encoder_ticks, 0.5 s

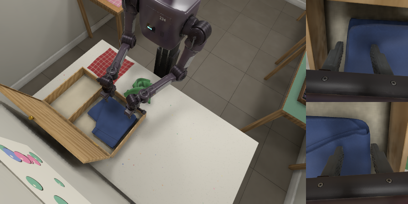R joints 8 -2 -18 83 6 -88 -78, 495 -107 68, 7 0 -100, -100 0 -7, 45. L joints 9 -1 -16 83 -11 -88 -63, 495 101 68, 7 0 -100, 100 0 7, 45. Torso joints 862. Base. Camera 812 393 1208, -39 -18 -90, -58 81 9
2144,2029,1845,2993,2115,1050,1159,45,2151,2036,1865,2987,1920,1052,1335,45,862,0,0,2048

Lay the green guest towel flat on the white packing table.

2152,2028,1848,3085,2108,920,1165,45,2154,2003,1898,3076,1902,916,1321,45,862,0,0,2048
